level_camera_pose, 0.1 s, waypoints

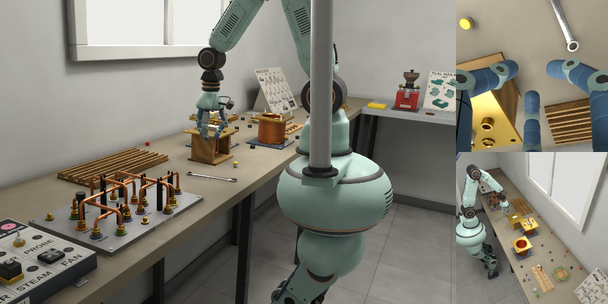R -48 328 1322, 0 100 0, -96 0 -28, 34, tips 0 -25 147, 22 13 146, -22 13 146. Base. Camera 1306, 1 28 96, 100 -5 0
R488582581500600500404500472034t500500500i500500500m500500500 B500500500

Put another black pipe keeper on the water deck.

R494569591501600501404501470034m499500500
